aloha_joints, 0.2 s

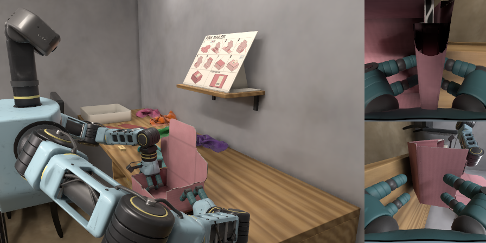R joints 58 71 -84 93 161 -62 -108, 435 -189 72, -1 96 -29, 0 29 96, 54, tips 19 -35 118, 19 35 118, -19 35 118, -19 -35 118. L joints 54 34 -66 105 61 -98 -27, 436 107 -4, 1 0 -100, 0 100 0, 14, tips 19 15 109, 19 -15 109, -19 -15 109, -19 16 109. Torso joints 631. Base. Camera 42 -861 528, 47 85 -24, 87 -49 0
[0.937, 0.587, -1.156, 1.827, 1.072, -1.713, -0.478, 0.13, 0.019, 0.015, 0.109, 0.019, -0.015, 0.109, -0.019, -0.015, 0.109, -0.019, 0.016, 0.109, 1.017, 1.235, -1.462, 1.618, 2.801, -1.088, -1.884, 0.48, 0.019, -0.035, 0.118, 0.019, 0.035, 0.118, -0.019, 0.035, 0.118, -0.019, -0.035, 0.118, 0.631, 0.000, 0.000, 0.000]

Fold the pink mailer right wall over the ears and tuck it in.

[0.922, 0.582, -1.171, 1.800, 1.054, -1.686, -0.493, 0.14, 0.019, 0.016, 0.109, 0.019, -0.016, 0.109, -0.019, -0.016, 0.109, -0.019, 0.016, 0.109, 0.999, 1.212, -1.458, 1.601, 2.825, -1.082, -1.907, 0.49, 0.019, -0.036, 0.118, 0.019, 0.035, 0.119, -0.019, 0.035, 0.118, -0.019, -0.035, 0.118, 0.630, 0.000, 0.000, 0.000]
